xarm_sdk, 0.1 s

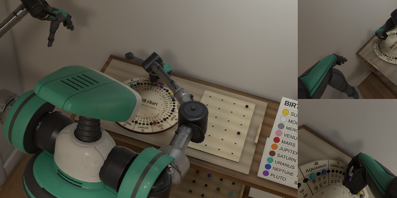R 649 106 39, 0 2 -100, 99 12 0, 0, tips 17 34 106, 19 56 108, 6 43 68, -10 41 60, -21 40 55. L 431 397 286, 0 1 -100, -100 0 0, 96, tips 15 12 123, 21 -106 124, 4 -106 125, -13 -107 122, -28 -104 102. Base. Camera -614 -561 1414, 61 33 -72, 53 -85 5
right.set_servo_cartesian([648.8, 105.9, 38.9, -180.0, -0.9, 96.7])
right.set_gripper_position(4)
right.move_thumb(17.5, 34.2, 106.3)
right.move_index(18.5, 55.9, 108.1)
right.move_middle(6.5, 43.4, 68.0)
right.move_ring(-9.8, 41.0, 60.1)
right.move_little(-21.2, 40.0, 54.6)
left.set_servo_cartesian([431.4, 397.3, 286.3, -180.0, 0.4, -90.1])
left.set_gripper_position(850)
left.move_thumb(15.1, 12.0, 123.1)
left.move_index(21.1, -105.7, 124.2)
left.move_middle(4.0, -106.2, 125.3)
left.move_ring(-12.5, -106.9, 121.6)
left.move_little(-28.1, -104.4, 102.2)
base.move(0.0, 0.0, 0.0)

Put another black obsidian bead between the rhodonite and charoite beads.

right.set_servo_cartesian([649.9, 104.9, 27.5, -179.9, -0.9, 96.7])
right.set_gripper_position(3)
right.move_thumb(17.5, 35.4, 106.0)
right.move_index(19.4, 53.7, 106.6)
right.move_middle(6.4, 43.4, 67.3)
right.move_ring(-9.9, 41.2, 59.8)
right.move_little(-20.5, 40.0, 55.0)
left.set_servo_cartesian([431.4, 397.2, 286.3, -180.0, 0.4, -90.1])
base.move(0.1, -0.2, 0.0)
